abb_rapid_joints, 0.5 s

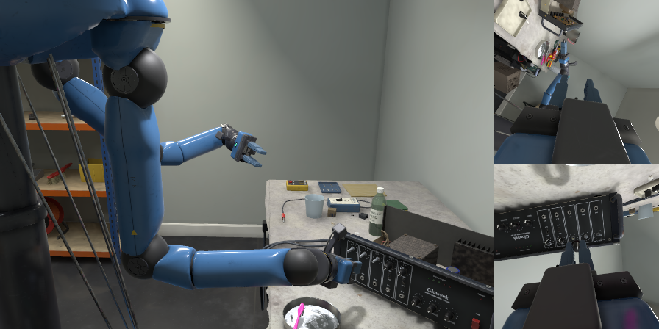R joints 48 -7 102 59 -55 111, 495 -438 878, 93 3 -37, -4 100 -3, 13. L joints 0 36 62 82 -101 24, 606 3 1038, -17 -97 -17, 27 -21 94, 34. Torso joints 673. Base. Camera -277 -909 1393, 65 71 -28, 74 -67 0
T_ROB_R: MoveAbsJ [47.7,-7.3,102.0,59.0,-55.3,111.2], vmax, fine, tool0;
T_ROB_R: g_MoveTo 12.9;
T_ROB_L: MoveAbsJ [0.4,36.1,62.4,81.7,-101.3,24.1], vmax, fine, tool0;
T_ROB_L: g_MoveTo 34.2;
Set_torso [673.0];
Set_base [0.0,0.0,0.0];

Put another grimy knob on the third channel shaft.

T_ROB_R: MoveAbsJ [46.4,-3.6,97.1,61.6,-53.3,118.7], vmax, fine, tool0;
T_ROB_R: g_MoveTo 0.0;
T_ROB_L: MoveAbsJ [0.4,36.1,62.4,81.7,-101.3,24.2], vmax, fine, tool0;
Set_base [-0.1,0.1,0.0];
